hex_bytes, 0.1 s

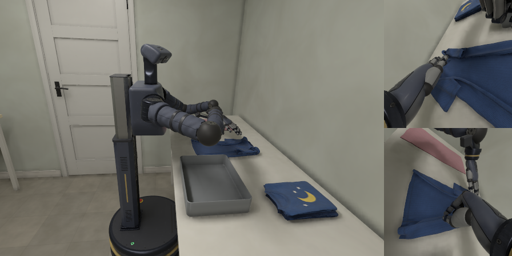R 153 484 1115, 1 100 1, 31 -1 95, 0, tips 15 40 125, 16 52 126, 7 43 74, -10 40 66, -22 39 59. L 251 519 1297, 6 100 -4, -82 8 57, 30, tips 56 -104 75, 27 -143 97, 4 -154 101, -17 -145 97, -40 -123 85. Base. Camera 592, 1 35 94, 100 -4 0

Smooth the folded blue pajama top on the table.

8A482986D8017F77CFFFF7FF7C481A80183B8258008007F38008007F38098057DD8247E48797FD7F27E1B06800800800800800800800800800800800800800800800800800800
